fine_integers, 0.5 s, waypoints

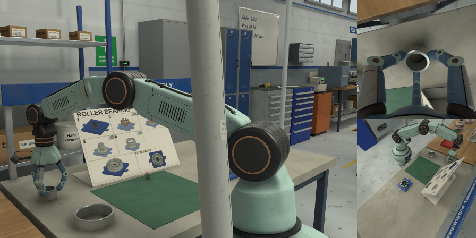R 638 217 915, -1 1 -100, 74 -67 -1, 53, tips 0 -35 146, 30 18 146, -30 17 146. Base. Camera -396 603 1327, 71 -68 -17, -69 -72 1
63821,21676,91517,-28655,-12643,110,5345,0,-3459,14610,3032,1765,14610,-2996,1710,14572,0,0,0

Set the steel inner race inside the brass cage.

61837,16790,98102,-28719,-12527,67,3844,0,-1922,14134,1090,644,13883,-1142,650,13900,0,0,0
